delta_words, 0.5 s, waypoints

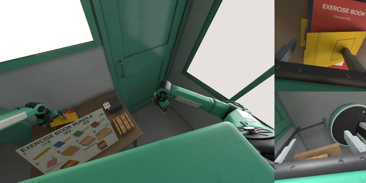R 152 609 350, 0 100 0, 41 0 -91, 110. L -613 716 281, 0 100 -2, 78 1 62, 110. Base. Head -15 50. Camera 788, 0 77 63, 100 0 0

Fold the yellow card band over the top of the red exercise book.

R right 1 away 1 tipaway 0 L left 7 down 31 near 5 tipnear 2 tipleft 2 open 1 B500500500
